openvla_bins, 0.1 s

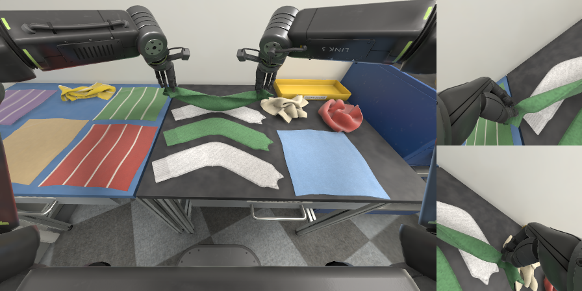R 138 -194 503, 0 64 77, 21 -75 63, 0, tips 12 33 105, 18 42 105, 4 42 105, -10 39 103, -23 40 92. L -159 -204 513, 0 64 77, 17 76 -63, 0, tips 14 -31 105, 18 -43 106, 4 -42 105, -10 -39 103, -23 -39 92. Base. Head 0 50. Camera 1194, 0 -64 -77

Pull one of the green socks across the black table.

128 130 131 128 128 128 0 128 128 128 128 128 128 128 128 128 128 128 128 128 128 128 128 131 132 128 128 128 0 128 128 128 128 128 128 128 128 128 128 128 128 128 128 128 128 128 128 128 128
